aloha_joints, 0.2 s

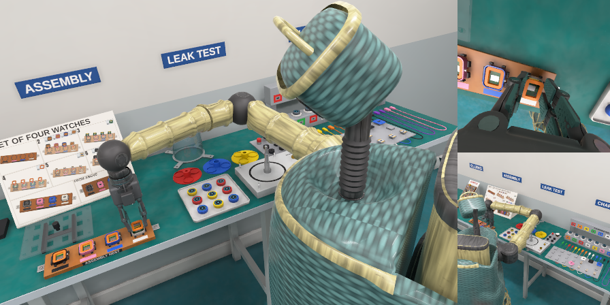R joints 97 22 92 105 97 94 -67, 656 83 829, 1 -1 -100, -50 -87 1, 33. Torso joints 420. Base. Camera -86 484 1459, 56 -67 -49, -80 -59 -11
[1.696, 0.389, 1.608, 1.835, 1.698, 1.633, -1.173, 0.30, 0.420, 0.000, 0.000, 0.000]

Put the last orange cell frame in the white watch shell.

[1.693, 0.387, 1.604, 1.835, 1.694, 1.629, -1.171, 0.26, 0.420, 0.000, 0.000, 0.000]
